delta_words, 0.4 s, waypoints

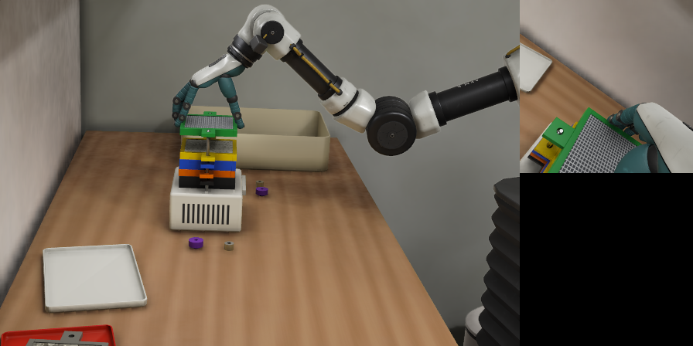R -81 420 1661, -1 100 -4, -100 -1 -5, 96, tips 15 -15 122, 21 107 123, 4 106 125, -13 105 122, -28 102 104. Base. Camera 623, 1 30 95, 100 -5 0

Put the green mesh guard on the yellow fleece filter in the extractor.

R down 10 away 1 tipaway 0 close 4t501536505i499481505m500492501r501495500l500500500 B500500500
